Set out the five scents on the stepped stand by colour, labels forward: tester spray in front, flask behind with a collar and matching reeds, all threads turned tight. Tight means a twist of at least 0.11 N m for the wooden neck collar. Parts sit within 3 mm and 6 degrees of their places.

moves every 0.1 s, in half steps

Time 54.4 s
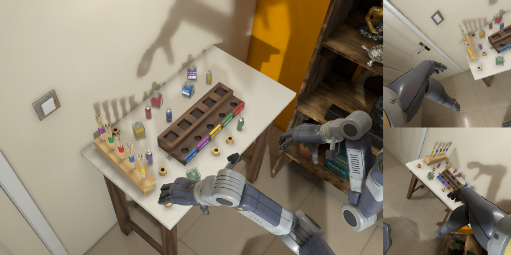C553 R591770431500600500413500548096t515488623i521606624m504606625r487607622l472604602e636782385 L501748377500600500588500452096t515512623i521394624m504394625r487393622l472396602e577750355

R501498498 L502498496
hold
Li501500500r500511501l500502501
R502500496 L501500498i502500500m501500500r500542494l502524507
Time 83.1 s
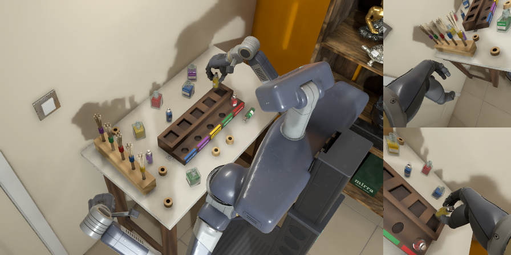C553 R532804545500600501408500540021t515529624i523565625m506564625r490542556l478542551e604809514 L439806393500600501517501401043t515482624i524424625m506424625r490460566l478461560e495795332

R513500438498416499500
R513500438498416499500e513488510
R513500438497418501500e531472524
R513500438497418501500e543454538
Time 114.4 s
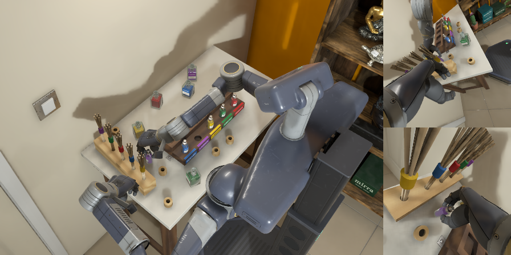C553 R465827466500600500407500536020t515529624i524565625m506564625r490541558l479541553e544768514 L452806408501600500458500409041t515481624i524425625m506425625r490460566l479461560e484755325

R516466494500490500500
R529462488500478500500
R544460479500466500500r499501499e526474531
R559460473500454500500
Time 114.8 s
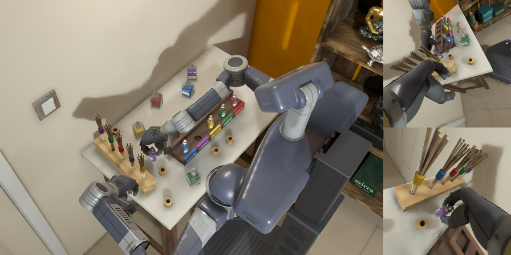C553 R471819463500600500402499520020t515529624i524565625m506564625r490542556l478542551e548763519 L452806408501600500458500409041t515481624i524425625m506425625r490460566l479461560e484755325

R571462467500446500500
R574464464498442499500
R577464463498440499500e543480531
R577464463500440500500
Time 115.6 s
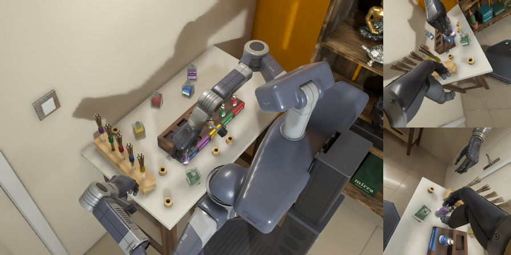C553 R502804451500600500424500435020t515529624i524565625m506564625r490542556l478542551e566758532 L452806408501600500458500409041t515481624i524425625m506425625r490460566l479461560e484755325

R538500543500440500500
R526508566499438497500
R519514578499438497500
R517516581498438499500e521526502
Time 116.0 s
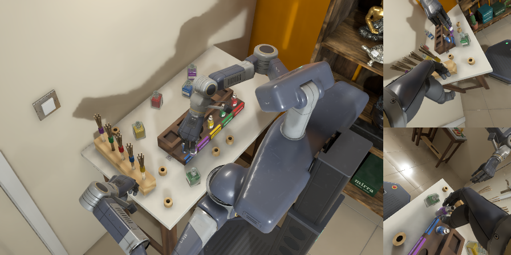C553 R507805462500600500456500410020t515529624i524565625m506564625r490542556l478542551e576766535 L452806408501600500458500409041t515481624i524425625m506425625r490460566l479461560e484755325

R519522582500440500500
R517528581502440501500
R517534577501442498500
R515536567501450498500e483502495
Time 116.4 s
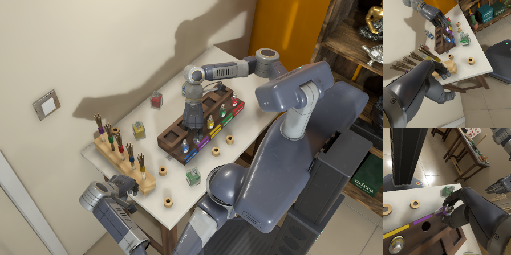C553 R511812481499600499506499400020t515529624i524565625m506564625r490542556l478542551e577770534 L452806408500600500458500409041t515481624i524425625m506425625r490460566l479461560e484755325

R512534553503462499500
R509524534503474499500
R507514518500484500500
hold
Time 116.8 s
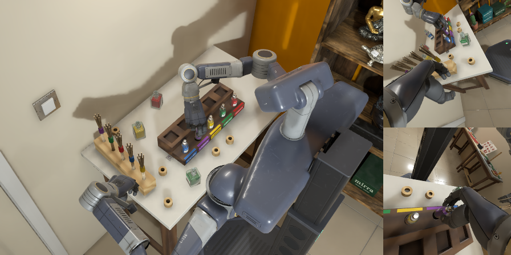C553 R513817490500600499528499404020t515529624i524565625m506564625r490542556l478542551e575771534 L452806408501600500458500409041t515481624i524425625m506425625r490460566l479461560e484755325

R501500503
R502498501503500499500
hold
R503500499
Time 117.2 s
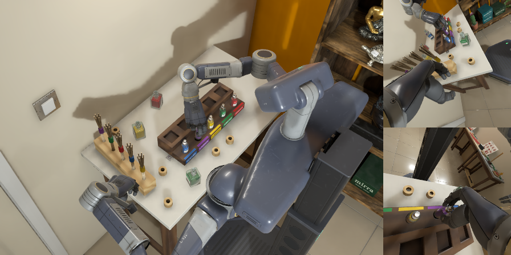C553 R513817490500600500528500404020t515529624i524565625m506564625r490542556l478542551e575770533 L452806408501600500458500409041t515481624i524425625m506425625r490460566l479461560e484755325

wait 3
R503500499
hold
hold
R500500500500504500500
R497502501499508497500
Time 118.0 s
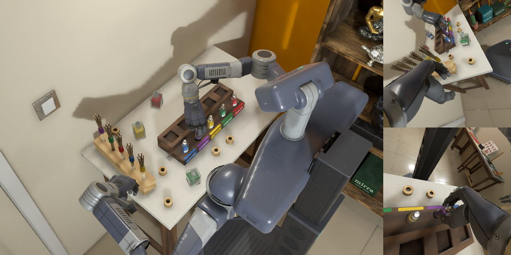C553 R513818490500600500527500404020t515529624i524565625m506564625r490542556l478542551e575771533 L452806408501600500458500409041t515481624i524425625m506425625r490460566l479461560e484755325

R497506501
R500514500
R502520501
R504522500
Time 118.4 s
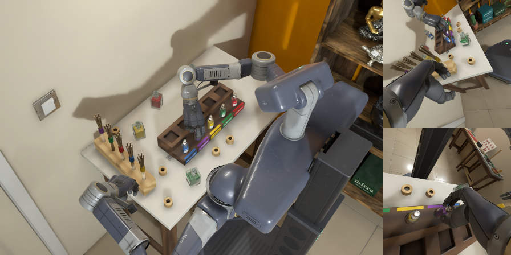C553 R512821490501600500525499403020t515529624i524565625m506564625r490542556l478542551e575773533 L452806408501600500458500409041t515481624i524425625m506425625r490460566l479461560e484755325

R504518500
R502510501
R502504501
hold
hold
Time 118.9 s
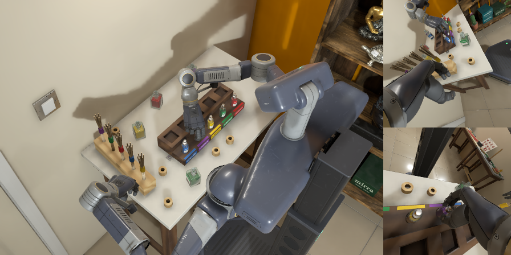C553 R512824490501600500525499403020t515529624i524565625m506564625r490542556l478542551e575774532 L452806408500600500458500409041t515481624i524425625m506425625r490460566l479461560e484755325

R503502499t501508498i499496499m500498499r500501500 L515488504500504500500t500504500i500496500m500495500
Rt500503500i500498500m500499500 L535480510500510500500t500513500i500487500m500487500
Rt500499500i500501500m500501500r500499500 L564486519500518500500e500492500
R502498501t500498500i500502500m500502500r500499500 L589498525500526500500e497492503
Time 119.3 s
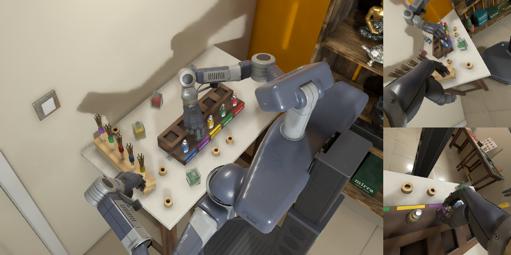C553 R512824490501600500525499403022t515528625i524565626m506565625r490542556l478542551e575774532 L460803410500600500451500413061t515491624i524415626m506415625r490460566l479461560e485754325

R502486501t500497500i500504500m500504500e497486503 L605506530500530500500e492500508
R502472501t500496500i500505500m500505500 L611510536500532500500e480504516
R503450503500502500500t500488500i500511500m500512500r500500503l501498502 L608510548500534500500e462508534
R500434511500506500500t500481500i500518500m500519500r500499503l501497503 L600510560500534500500e441508557
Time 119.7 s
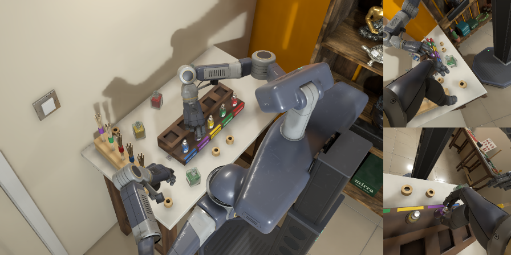C553 R512817490502600500524499403034t515523625i524572626m506572625r490541557l478541552e575770533 L483806419500600499431500428067t515494624i524412625m506412625r490460566l479461560e480754328

R492440534500520500500t500483500i499516500r500499507l500498505 L590512573501534498500e424504585
R487456562500536500500 L582512583501534498500e418504604
R479476591499550502500l500500502 L575514584500530500500e426502618
R473494610499562502500r500500502l501500502 L568518575500526500500e443512617
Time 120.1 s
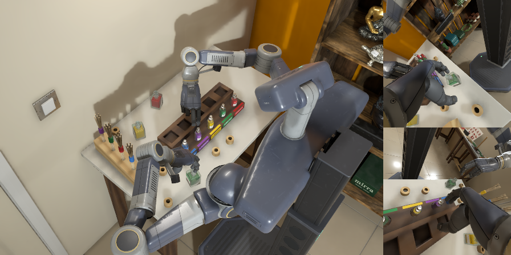C553 R508808503501600499499499400066t515506625i523588626m506587625r490540563l478539556e580765536 L501809436500600499415500448067t515494624i524412625m506412625r490460566l479461560e463755351

R470500616500566500500r500500502 L549520554503520499500e467516588
R472502616502568501500r500500502 L530522530503512499500
R478502617502568501500l500500502 L513516510502506501500
R485500616502568501500r500500501e522494505 L504504502
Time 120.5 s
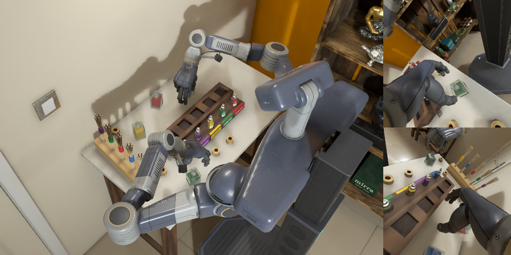C553 R502808530501600498449499414067t515506625i523588626m506587625r490540565l479539558e586765537 L509813444500600499409500458067t515494624i524412625m506412625r490460566l479461560e458757364

R500502617502568501500e528494505
R512502620502568501500e533492505
R518502621502568501500
R521502618502566501500
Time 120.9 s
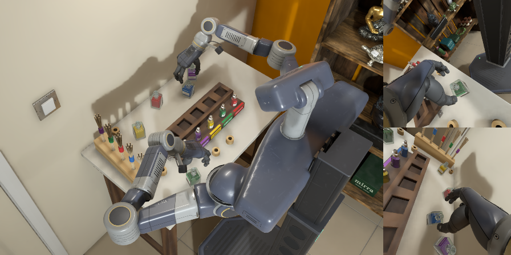C553 R503809554500600498416499446067t515506625i523588626m506587625r490540566l478539559e593763538 L508813445500600500409500458067t515494624i524412625m506412625r490460566l479461560e458757364

R520506611502564501500
R517510598503556499500e504494500
R511516570503540499500e496496500
R506520542502526501500e496506498
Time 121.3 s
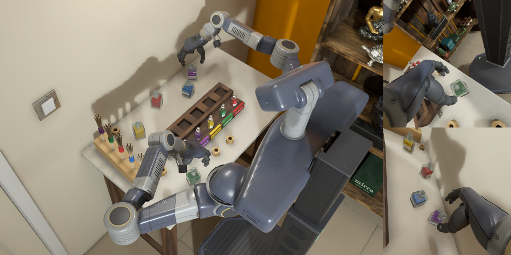C553 R507811579500600499400500491067t515506625i523588626m506587625r490540566l478539559e594763539 L509813445500600500409500458067t515494624i524412625m506412625r490460566l479461560e458757364

R504514517502512501500e498504499
hold
hold
hold
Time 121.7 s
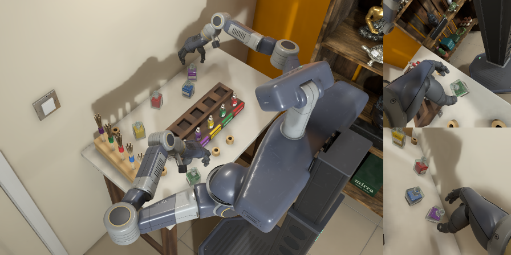C553 R507813581499600499400499497067t515506625i523588626m506587625r490540566l478539559e595763539 L509813445500600500409500458067t515494624i524412625m506412625r490460566l479461560e458757364

hold
hold
R499498497 L501500498
R498498495 L500500496
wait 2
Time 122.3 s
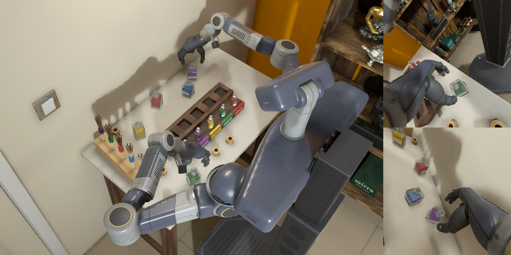C553 R507813581500600499400500497067t515506625i523588626m506587625r490540566l478539559e595763539 L508813444500600500409500458067t515494624i524412625m506412625r490460566l479461560e458757364

hold
L500506500t500494500i500505500m500505500
R501498498 L498516499
L499528497i500505500m500505500
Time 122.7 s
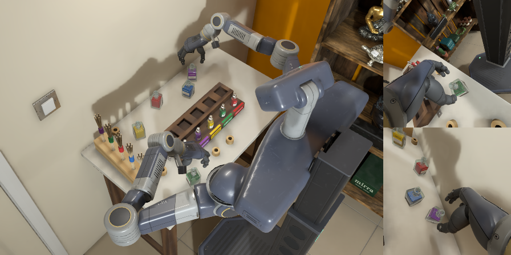C553 R507813581500600499400499497067t515506625i523588626m506587625r490540566l478539559e595763539 L508815444500600500409500458059t515490624i524416625m506416625r490460566l479461560e458759364

L499538497t500495500i500505500m500505500
L501544498t500496500i500505500m500505500e501520503
L501544498t500496500i500505500m500505500e501518503
L501532498t500496500i500505500m500504500e501516503
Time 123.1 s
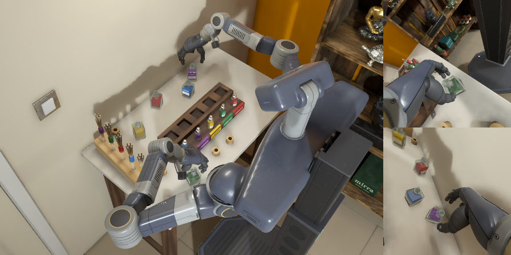C553 R507813581499600499400499497067t515506625i523588626m506587625r490540566l478539559e594763539 L508824444500600500409500458049t515485624i524422625m506422625r490460566l479461560e459763364

L501518498t500496500i500505500m500504500e501510503
Lt500496500i500505500m500504500e500504500
Lt500496500i500501500m500504500
L501500498t500499500i499501500m500501500
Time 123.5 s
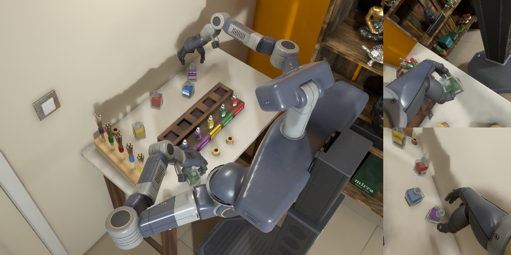C553 R507813581499600499400499497067t515506625i523588626m506587625r490540566l478539559e595763539 L508827444500600500409500458042t515482624i524426626m506426625r490460566l479461560e459764364

Lt500492499i499504499m500502499r500500498l500500498
Lt501486498i499507499m500505499r500500497l501500497
Lt501484497i499508498m500506498
L501498498t501484497i499509499m500508499r500500497l501499497
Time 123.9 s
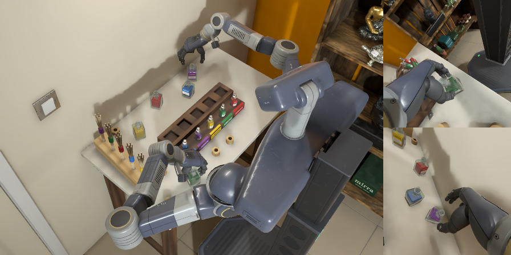C553 R507813581500600499400499497067t515506625i523588626m506587625r490540566l478539559e594763539 L508827444500600500409500458039t515481624i523426625m506426625r490460563l479461557e459764364

L501492498m500508498r500500497
L502482501500498500500l500500498
L507472509500492500500t501484497r500500497l500500498
L512466518500486500500
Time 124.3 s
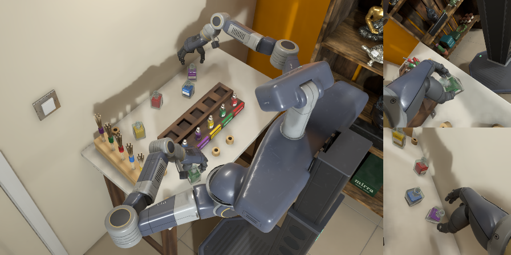C553 R507813581500600499400500497067t515506625i523588626m506587625r490540566l478539559e594763539 L509823446500600500411500454039t515481624i523427626m506427625r491460560l479460554e459763365

L516462533500476500500r500500497l500499498e491470527
L521460548500468500500e488464538
L527456559500460500500e488458549
L533452566500454500500r499499499l500499498e490444563
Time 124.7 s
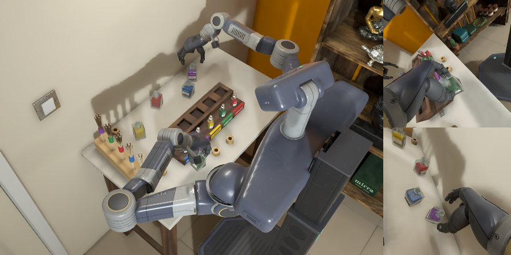C553 R507813581500600499400500497067t515506625i523588626m506587625r490540566l478539559e595763539 L513814457500600499427499432039t515481624i523427626m506427625r491460558l479459553e456755373

L534448569502450501500e498428575
L534448569502450501500e503424575
L534448569501450498500r500499499e516424585
L531450570501450498500e524430586
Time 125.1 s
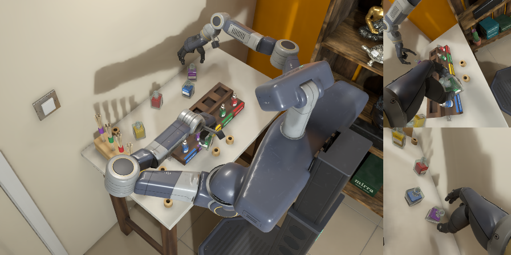C553 R507813581500600499400499497067t515506625i523588626m506587625r490540566l478539559e595763539 L521803474500600499457499410039t515481624i523427626m506427625r490459557l478459551e457738390

L528454571501450498500e531440585
L525458574501448498500r500498499e533470590
L520466576501446498500e532496592
L512478579500444500500
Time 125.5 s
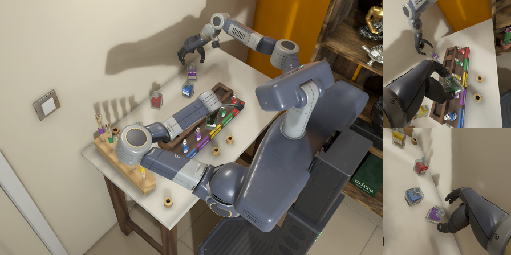C553 R507813581500600499400499497067t515506625i523588626m506587625r490540566l478539559e595763539 L525795491501600499495499400039t515481624i523427626m506427625r490457556l478459551e464730410

L506490583500444500500
L502498588502442501500
L497508588502442501500e564506588
L497520588500442500500e570514584
